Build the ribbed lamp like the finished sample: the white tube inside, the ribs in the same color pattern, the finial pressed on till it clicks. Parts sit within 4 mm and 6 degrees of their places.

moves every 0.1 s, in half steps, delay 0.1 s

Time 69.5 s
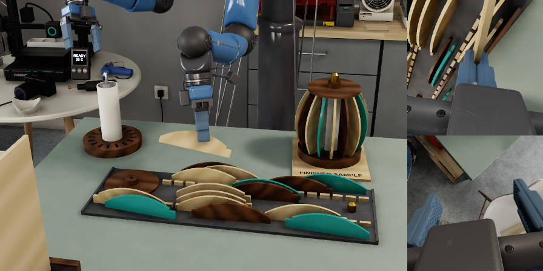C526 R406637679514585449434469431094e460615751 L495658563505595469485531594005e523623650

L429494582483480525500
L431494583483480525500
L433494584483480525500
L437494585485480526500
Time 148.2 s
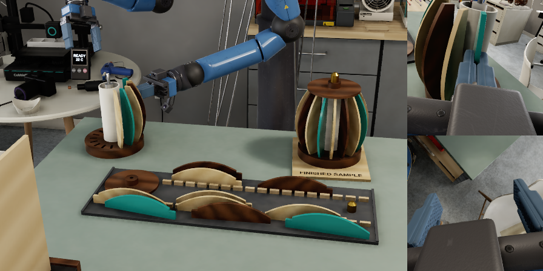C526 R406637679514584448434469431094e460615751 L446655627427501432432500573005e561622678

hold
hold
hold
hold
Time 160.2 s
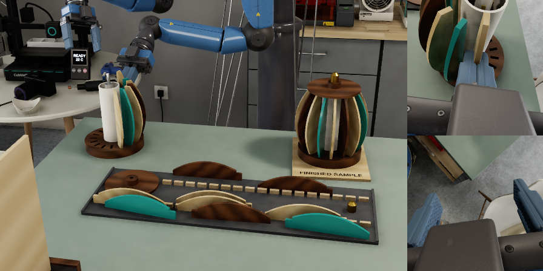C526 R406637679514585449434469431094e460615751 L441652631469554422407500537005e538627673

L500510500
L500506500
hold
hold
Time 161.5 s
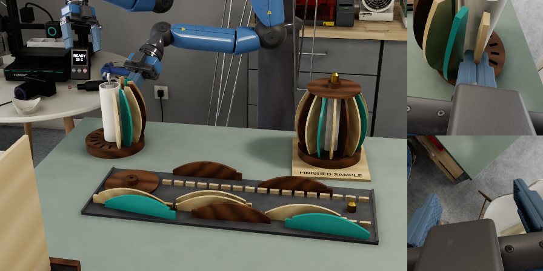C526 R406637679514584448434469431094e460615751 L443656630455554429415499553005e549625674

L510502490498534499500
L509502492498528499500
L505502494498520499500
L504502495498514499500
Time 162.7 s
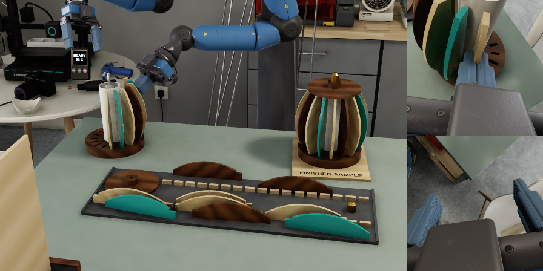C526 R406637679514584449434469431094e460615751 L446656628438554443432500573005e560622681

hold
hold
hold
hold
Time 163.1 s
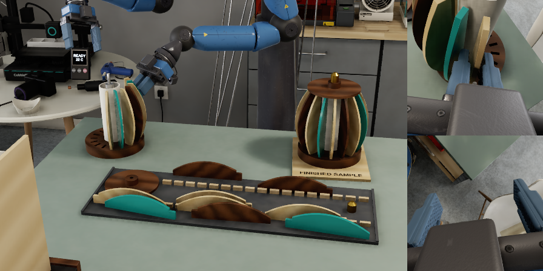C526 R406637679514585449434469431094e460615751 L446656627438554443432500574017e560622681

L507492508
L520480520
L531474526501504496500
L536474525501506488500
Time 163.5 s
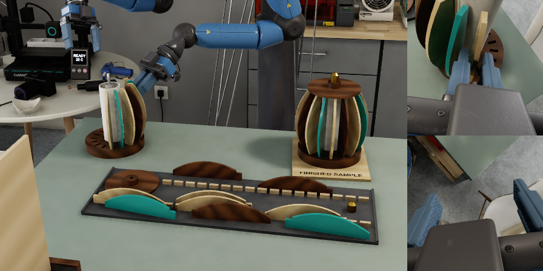C526 R406637679515585449434469431094e460615751 L449654630438555444433500575017e563621681

L535484517503508480500
L531498506505510471500
L527506498507510465500
L522508494507510465500
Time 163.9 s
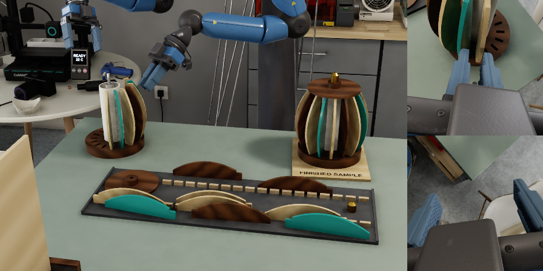C526 R407637679514585449434469431094e460615751 L457651633445567450439509579017e566620682

L522508491507512465500
L524510485507512465500
L521510479507512465500
L519512475507512465500
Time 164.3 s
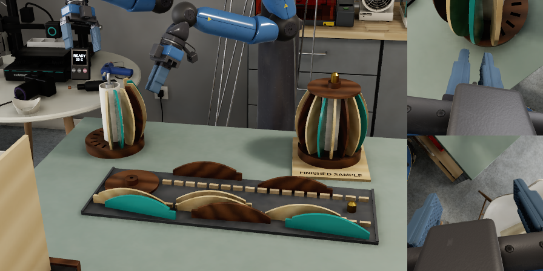C526 R406637679514585449434469431094e460615751 L461653630461582458451520585017e559622683

L520512467507512465500
L520512457508512463500
L522514451510512465500
L527514445508512466500
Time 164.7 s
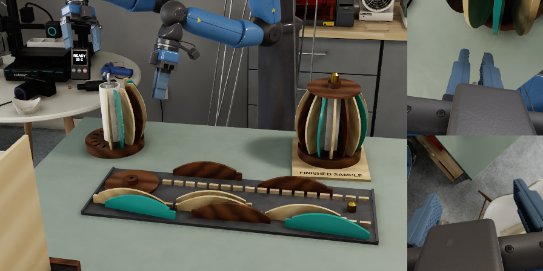C526 R406637679514585449434469431094e460615751 L466656622481592466466526590017e545626681

L530514438510514467500
L535514431510514467500
L536514427510514467500
L537516425510516467500
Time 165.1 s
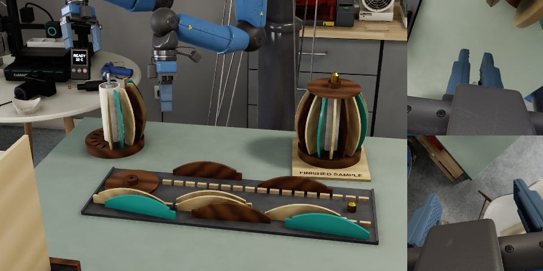C526 R406637679514585449434469431094e460615751 L473660608501597475482525595017e532627673

L537514422510516467500
L537512422511514466500
L535512421512514469500
L536512420512516469500
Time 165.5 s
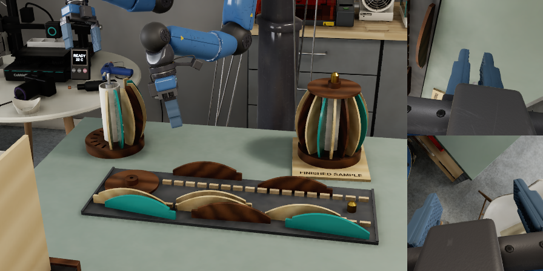C526 R406637679514585449434469431094e460615751 L481663591523596483499518598017e521625661

L536512420512516469500
L535510421512516469500
L532510429510514470500
L526512439509512475500
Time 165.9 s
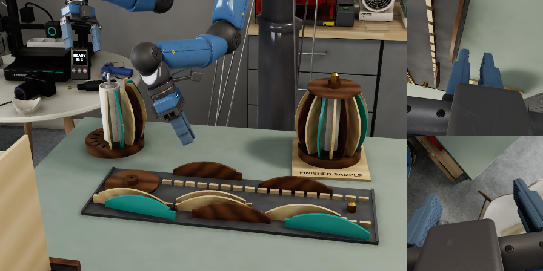C526 R406637679514585449434469431094e460615751 L489666573544589488514506599017e512620646

L519516459506510482500
L509522479503506490500
L502520494
hold
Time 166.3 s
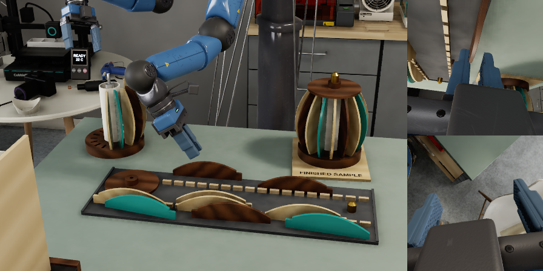C526 R406637679514585449434469431094e460615751 L493670566554584490520499598017e507615637

L500502500
L500500500
hold
L500512500
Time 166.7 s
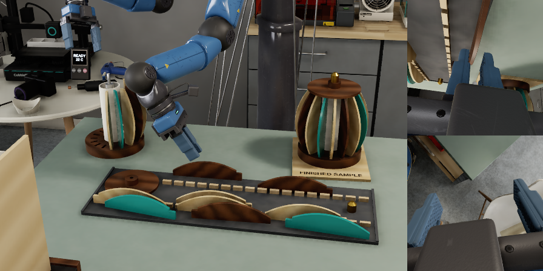C526 R406637679514585449434469431094e460615751 L493670566553584489520500598017e507615637

L500532500
L500542500500502500500
L500540500
L500528500
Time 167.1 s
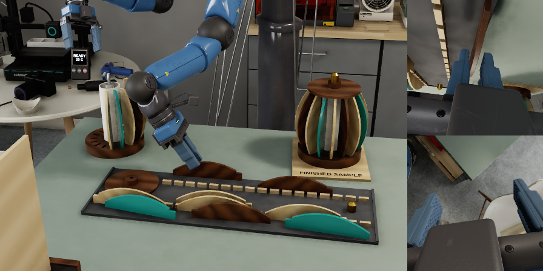C526 R406637679514585449434469431094e460615751 L493678565553584489521500598017e507615637

L500512500
hold
hold
L502498501500500500483
hold
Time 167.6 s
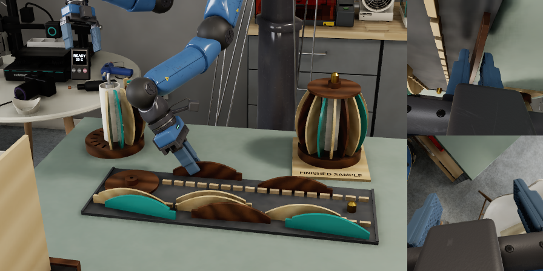C526 R406637679514585449434469431094e460615751 L493680565553584489521500598017e506614636

L500500500
hold
hold
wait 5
L500502500
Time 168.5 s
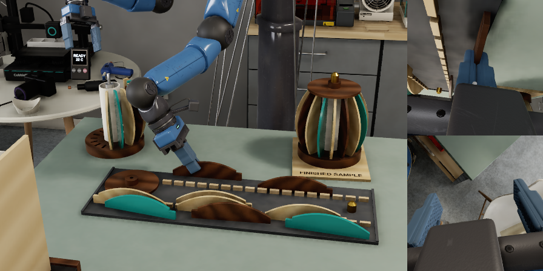C526 R406637679514585449434469431094e460615751 L493680566553584489521500598005e506614636

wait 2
L500478500
L499454502
L495438509496496505500
L494438521493492510500
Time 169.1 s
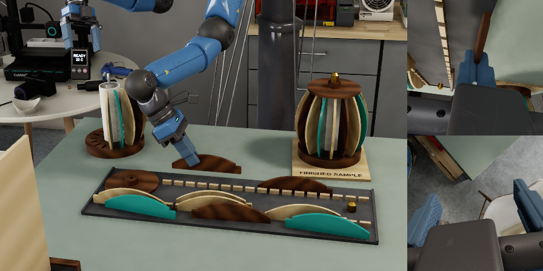C526 R406637679514585449434470431094e460615751 L492674566553584489520500598005e507615637

L488452536488486516500
L482470549484482521500
L479480554485480523500
L477484556483480525500
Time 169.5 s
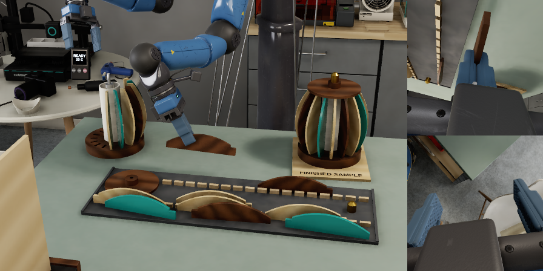C526 R406637679514585449434469431094e460615751 L489664574542589485509513599005e511620645

L476484557483480525500
L478482559485480526500
L479480560485480526500
L479480560483480525500
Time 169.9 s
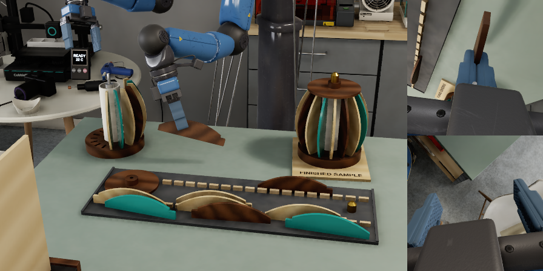C526 R406637679515585449434469431094e460615751 L484660587527594478490525596005e518624657

L477480560483480525500
L477480560485480526500
L479480560485480526500
L479480560485480526500
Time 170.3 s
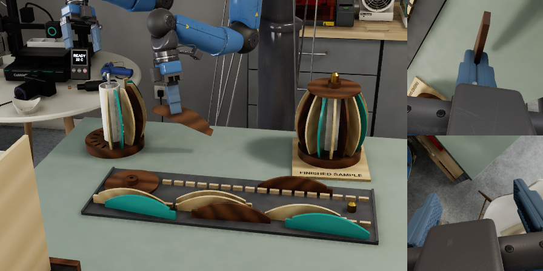C526 R406637679514585449434469431094e460615751 L479656601512594469469533589005e526626668

L479480560485482526500
L479480557486482527500
L479480557486480527500
L477480556486480527500
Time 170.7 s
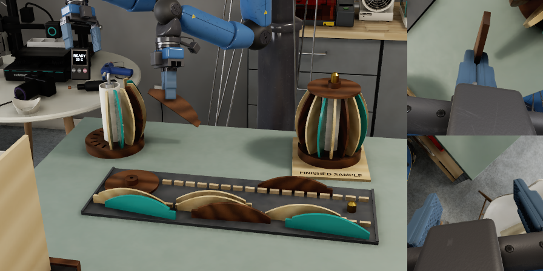C526 R406637679514585449434469431094e460615751 L474651614498591459450534579005e537627677

L474482553485482529500
L470486552485482529500
L467488550485482529500
L463490548486482527500
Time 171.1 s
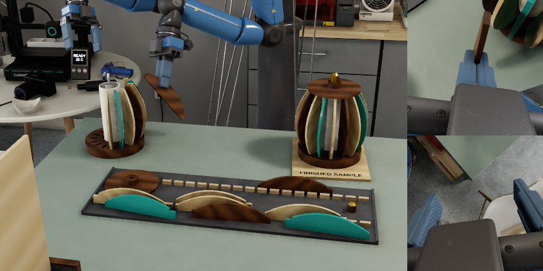C526 R406637679514585449434469431094e460615751 L468647626486584447432530567005e547625679

L460492545488482529500
L459494544487482530500
L458496541485484529500
L458496538485484529500
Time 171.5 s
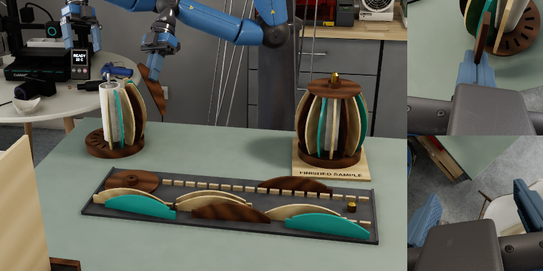C526 R406637679514585449434469431094e460615751 L459646636476573436418520554005e550625674

L458498536487482530500
L457500530488484529500
L458502518488486526500
L464506505490486523500
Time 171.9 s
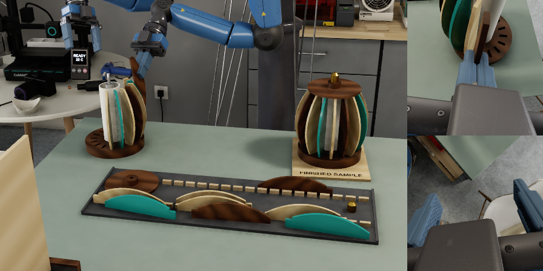C526 R406637679514585449434469431094e460615751 L449646643470560426409506541005e545626671

L470510477495492514500
L475512453
L483512454
L488510463
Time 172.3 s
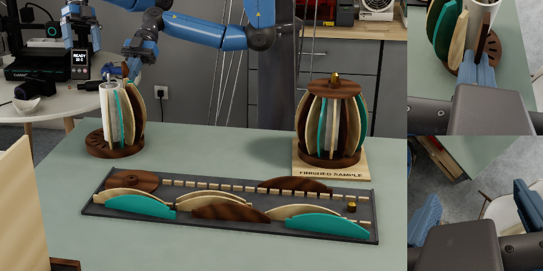C526 R406637679514585449434469431094e460615751 L443648637469555422407500536005e540626673

L495506481
hold
hold
hold
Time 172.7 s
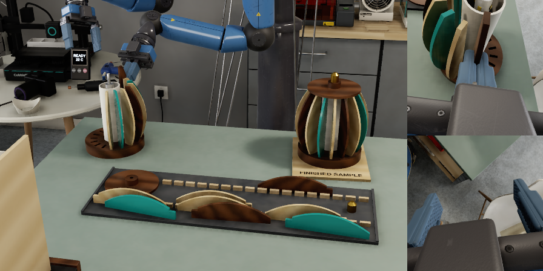C526 R406637679514585449434469431094e460615751 L442649633469555422407500537005e539626673

hold
L496504492
L495510486
L497512490
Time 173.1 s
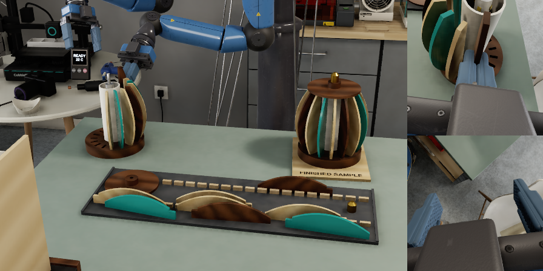C526 R406637679514585449434469431094e460615751 L441650632469555422407500537005e539626673

L500512497
L500512500
L500512500
L500512500
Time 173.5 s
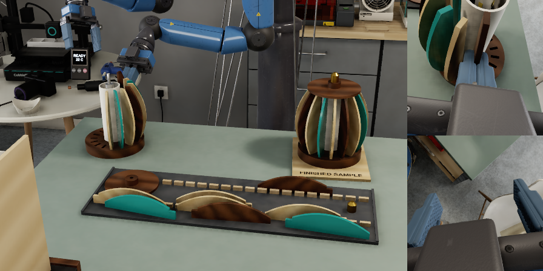C526 R406637679514585449434469431094e460615751 L441653631469555422407500537005e539627673

L500510500
L500506500
hold
hold
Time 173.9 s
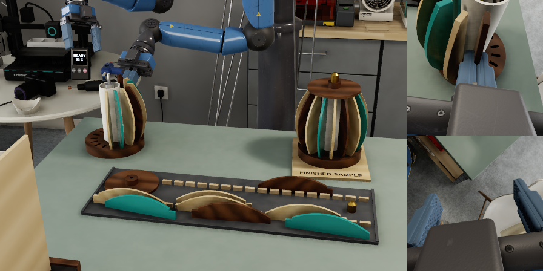C526 R406637679514585449434469431094e460615751 L441655631469555422407500537005e539627673

L503506500
L503512500500504500500
L506508499500512500500
L510502497500518500500
L513500493498526499500
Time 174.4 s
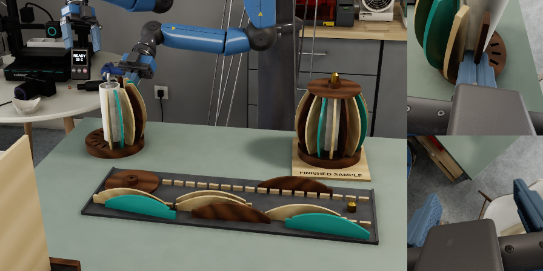C526 R406637679514585449434469431094e460615751 L441656631466555424409500540005e541626673

L515500491498532499500
L513500490498534499500
L513500490498536499500
L512500491498532499500
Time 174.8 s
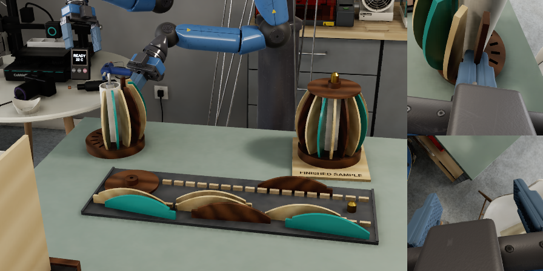C526 R407637679514585449434469431094e460615751 L444656630451555432419500558005e552625675

L508500493498528499500
L505500494498520499500
L502500497499514502500
hold
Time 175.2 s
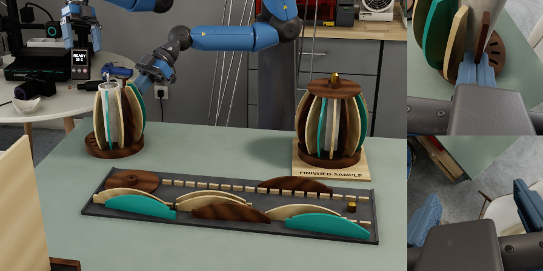C526 R406637679514585449434469431094e460615751 L446656628439555443431500573005e559622680

L500500500498504499500
hold
hold
hold
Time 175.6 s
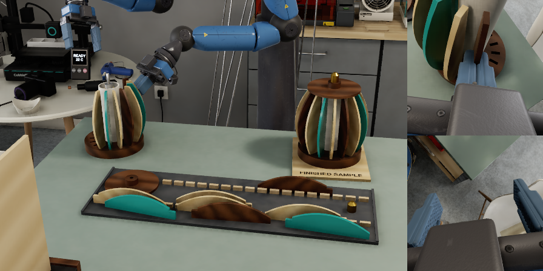C526 R406637679514585449434469431094e460615751 L446656628438555444433500574005e560622681

hold
hold
hold
L500500500500504500512
